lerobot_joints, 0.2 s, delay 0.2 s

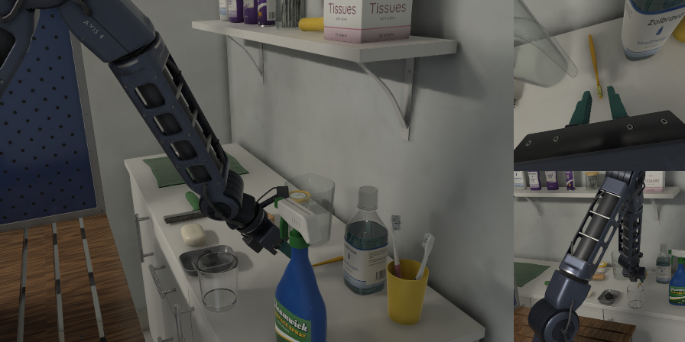R joints -57 34 29 126 18 -19 145, 225 617 48, 0 67 -74, 100 0 0, 30. Camera 1078 203 586, -87 35 -34, 38 92 -3
{"j1.pos": -56.5, "j2.pos": 34.0, "j3.pos": 29.1, "j4.pos": 125.9, "j5.pos": 18.4, "j6.pos": -19.3, "j7.pos": 145.3, "grip.pos": 27}

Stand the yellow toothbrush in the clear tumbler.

{"j1.pos": -55.9, "j2.pos": 40.8, "j3.pos": 31.1, "j4.pos": 122.2, "j5.pos": 16.3, "j6.pos": -25.2, "j7.pos": 144.4, "grip.pos": 27}
